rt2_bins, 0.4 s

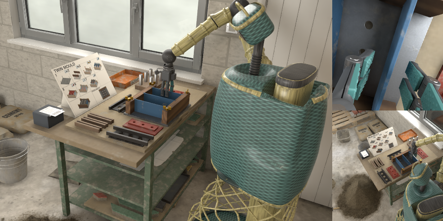R 681 -234 840, 0 0 -100, 20 -98 0, 53. Base. Camera -481 1338 1654, 54 -72 -43, -79 -61 5

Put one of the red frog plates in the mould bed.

0 129 125 141 128 128 128 118 128 128 128
